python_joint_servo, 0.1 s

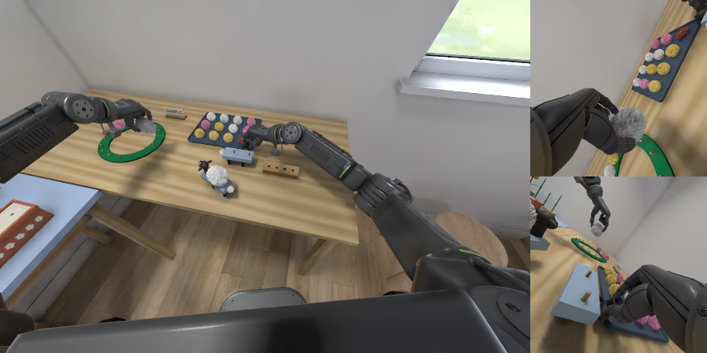R joints 54 21 -57 70 90 -33 -34, 644 21 57, 21 47 -86, 52 69 51, 5, tips 13 27 105, 14 52 106, 5 37 55, -9 35 49, -18 35 44. L joints 82 61 -83 77 87 -36 -24, 672 370 148, 37 13 -92, -79 56 -24, 27, tips 14 -11 104, 13 -65 105, 5 -38 53, -9 -36 47, -18 -35 43. Torso joints 635. Base. Camera 129 -5 518, 61 -5 -79, -8 -100 0
right.servo_j([0.950, 0.365, -0.991, 1.221, 1.571, -0.580, -0.596])
right.gripper.move(0.005)
right.move_thumb(0.013, 0.027, 0.105)
right.move_index(0.014, 0.052, 0.106)
right.move_middle(0.005, 0.037, 0.055)
right.move_ring(-0.009, 0.035, 0.049)
right.move_little(-0.018, 0.035, 0.044)
left.servo_j([1.438, 1.057, -1.441, 1.340, 1.527, -0.625, -0.424])
left.gripper.move(0.027)
left.move_thumb(0.014, -0.011, 0.104)
left.move_index(0.013, -0.065, 0.105)
left.move_middle(0.005, -0.038, 0.053)
left.move_ring(-0.009, -0.036, 0.047)
left.move_little(-0.018, -0.035, 0.043)
torso.move(0.635)
base.move(0.000, 0.000, 0.000)

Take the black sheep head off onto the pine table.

right.servo_j([0.957, 0.398, -1.043, 1.300, 1.378, -0.495, -0.337])
right.gripper.move(0.000)
right.move_thumb(0.013, 0.036, 0.103)
right.move_index(0.015, 0.043, 0.103)
right.move_ring(-0.008, 0.035, 0.049)
right.move_little(-0.018, 0.034, 0.044)
left.gripper.move(0.013)
left.move_thumb(0.013, -0.022, 0.103)
left.move_index(0.014, -0.054, 0.104)
